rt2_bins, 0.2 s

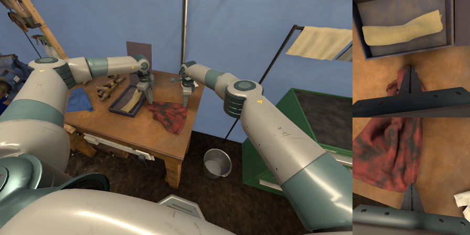R 715 155 62, 0 4 -100, 97 25 1, 3. L 651 375 85, 0 -3 -100, 100 1 0, 2. Base. Head 18 50. Camera 129 27 644, 61 20 -77, 31 -95 0

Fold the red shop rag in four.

0 125 126 133 127 128 125 255 129 127 131 128 128 128 255 128 128 128 128 128
